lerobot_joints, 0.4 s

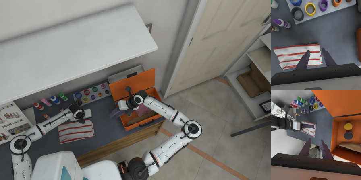R joints 108 83 -108 117 123 -63 35, 391 -233 204, 10 63 -77, -13 -76 -64, 40. L joints 97 -2 -117 73 106 -66 59, 473 -44 56, 0 -2 -100, -17 -99 2, 54. Torso joints 356. Base. Camera 57 -235 1281, 37 -16 -91, -40 -92 -1
{"right_j1.pos": 107.7, "right_j2.pos": 82.9, "right_j3.pos": -108.4, "right_j4.pos": 117.2, "right_j5.pos": 123.4, "right_j6.pos": -62.8, "right_j7.pos": 34.8, "right_grip.pos": 31, "left_j1.pos": 96.9, "left_j2.pos": -1.6, "left_j3.pos": -116.9, "left_j4.pos": 72.6, "left_j5.pos": 106.5, "left_j6.pos": -65.7, "left_j7.pos": 59.3, "left_grip.pos": 42, "t1.pos": 356.2, "forward.pos": 0.0, "left.pos": 0.0, "turn_left.pos": 0.0}

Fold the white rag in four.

{"right_j1.pos": 107.7, "right_j2.pos": 83.0, "right_j3.pos": -108.4, "right_j4.pos": 117.2, "right_j5.pos": 123.5, "right_j6.pos": -62.8, "right_j7.pos": 34.8, "right_grip.pos": 31, "left_j1.pos": 93.5, "left_j2.pos": -6.7, "left_j3.pos": -120.8, "left_j4.pos": 67.2, "left_j5.pos": 105.3, "left_j6.pos": -64.9, "left_j7.pos": 60.5, "left_grip.pos": 42, "t1.pos": 355.9, "forward.pos": 0.0, "left.pos": 0.0, "turn_left.pos": 0.0}
